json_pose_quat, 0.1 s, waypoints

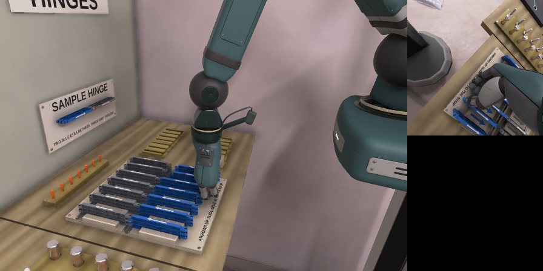R 390 133 47, 8 -60 -80, -11 79 -60, 17, tips 15 31 124, 24 63 125, 6 63 125. Base. Camera 215 647 414, 34 -85 -41, -92 -39 4
{"arm": {"position": [0.390, 0.133, 0.047], "rotation": [0.020, -0.063, 0.946, -0.317], "gripper": 0.017, "thumb": [0.015, 0.031, 0.124], "index": [0.024, 0.063, 0.125], "middle": [0.006, 0.063, 0.125]}, "base": [0.000, 0.000, 0.000]}

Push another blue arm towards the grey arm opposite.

{"arm": {"position": [0.392, 0.134, 0.046], "rotation": [0.020, -0.065, 0.946, -0.318], "gripper": 0.018, "thumb": [0.015, 0.030, 0.124], "index": [0.023, 0.063, 0.125], "middle": [0.006, 0.063, 0.126]}}
